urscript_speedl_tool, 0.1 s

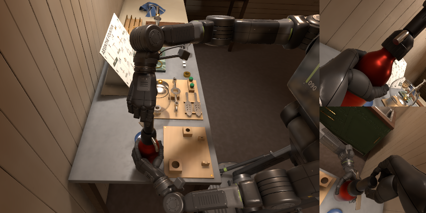R -14 464 380, 0 100 0, -6 0 -100, 15, tips 15 26 124, 15 69 125, 6 43 74, -10 40 66, -21 39 60. L -13 649 402, 4 1 100, 97 22 -4, 53, tips 31 -11 122, 22 -85 124, 4 -75 128, -12 -78 122, -27 -90 109. Base. Camera 762, 3 74 67, 100 -4 0

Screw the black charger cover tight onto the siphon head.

speedl(in_tool([0.000, 0.000, 0.000, 0.00, 0.00, 0.40]), a=5) # right
rq_move(254) # right
set_thumb([-0.001, 0.063, -0.009]) # right
set_index([0.010, -0.063, -0.009]) # right
set_middle([0.001, -0.002, -0.013]) # right
set_ring([0.000, 0.000, 0.000]) # right
set_little([-0.002, 0.000, -0.011]) # right
speedl(in_tool([0.000, 0.000, 0.000, 0.00, 0.00, 0.00]), a=5) # left
rq_move(152) # left
set_thumb([0.000, 0.000, 0.000]) # left
set_index([0.000, 0.000, 0.000]) # left
set_middle([0.000, 0.000, 0.000]) # left
set_ring([0.000, 0.000, 0.000]) # left
set_little([0.000, 0.000, 0.000]) # left
set_base([0.000, 0.000, 0.00])
